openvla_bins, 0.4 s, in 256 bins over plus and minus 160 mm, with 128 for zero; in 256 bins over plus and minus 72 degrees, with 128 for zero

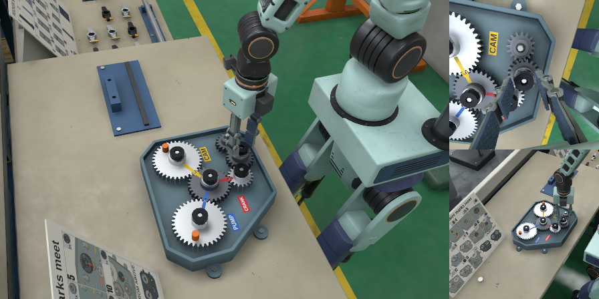R 39 -16 980, -7 65 76, 71 -50 49, 40. Base. Camera 828, 7 -65 -75

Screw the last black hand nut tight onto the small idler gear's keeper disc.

128 128 128 128 128 128 34 128 128 128
